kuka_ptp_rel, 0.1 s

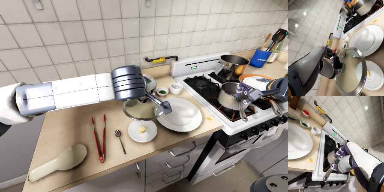R joints 43 135 -59 132 52 -27 61, 359 -548 228, 22 -25 -94, 92 -28 28, 12, tips 15 28 124, 15 66 126, 7 43 74, -10 40 66, -21 39 60. L joints 95 5 -84 105 -133 74 -134, 492 -168 238, 40 2 -92, -56 80 -22, 30, tips 13 -24 124, 24 -68 125, 6 -70 125, -10 -43 56, -22 -41 51. Torso joints 751. Base. Camera 130 -27 557, 73 -28 -63, -36 -93 0

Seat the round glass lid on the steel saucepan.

R: PTP_REL {A1 0.03, A2 0.04, A3 0.13, A4 0.15, A5 -0.01, A6 -0.17, A7 0.07}
R: GRIP(11.6)
L: PTP_REL {A1 -0.01, A2 0.17, A3 0.03, A4 0.16, A5 0.00, A6 -0.01, A7 0.02}
L: GRIP(15.5)
SET_base({forward 0.0, left -12.0, turn_left 0.00})
